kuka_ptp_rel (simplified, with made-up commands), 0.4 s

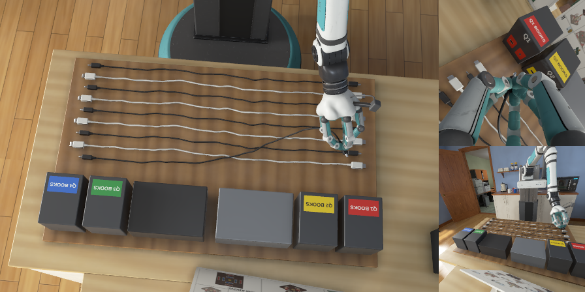R joints -32 55 108 14 -30 101, 629 315 146, 67 27 -69, 17 -96 -21, 6, tips 0 -9 143, 9 -3 143, 5 7 142, -4 14 145, -11 -8 145. Torso joints 852. Base. Camera 1075 31 1412, -31 -2 -95, -7 100 0

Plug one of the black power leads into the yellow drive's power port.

PTP_REL {A1 -3.25, A2 0.20, A3 0.26, A4 26.22, A5 -3.55, A6 -8.84}
GRIP(0.0)
SET_ring({ring_x -0.6, ring_y -0.9, ring_z 0.2})
